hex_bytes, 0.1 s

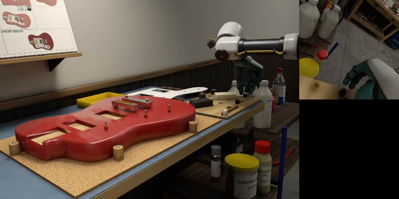R 336 222 998, 0 100 0, 83 0 55, 21, tips 15 29 125, 24 65 125, 6 65 125, -10 40 66, -22 39 59. Base. Camera 258, -1 24 97, 100 4 0

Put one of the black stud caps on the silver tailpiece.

7FD7F2819800800800C7B800800800800800800800800800800800800800800800800800800
